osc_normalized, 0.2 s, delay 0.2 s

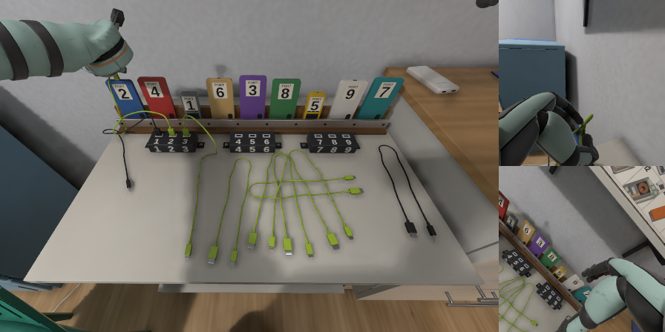R 496 -190 396, 0 0 -100, 100 0 0, 81, tips 13 -10 103, 18 89 104, 3 90 105. L 768 352 179, 74 -1 -67, 0 -100 0, 10, tips 14 -23 91, 14 -55 92, 6 -37 62. Base. Head 0 33. Camera 240 0 434, 63 0 -77, 0 -100 0

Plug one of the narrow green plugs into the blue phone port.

[0.000, 0.000, 0.000, 0.000, 0.000, 0.000, -1.00, 0.000, 0.000, 0.000, 0.000, 0.000, 0.000, 0.000, 0.000, 0.000, 0.002, -0.012, 0.017, 0.000, 0.000, 0.000, 0.90, 0.004, -0.022, -0.003, 0.008, 0.029, 0.001, 0.000, 0.000, 0.000, 0.000, 0.000, 0.000, 0.000, 0.000]
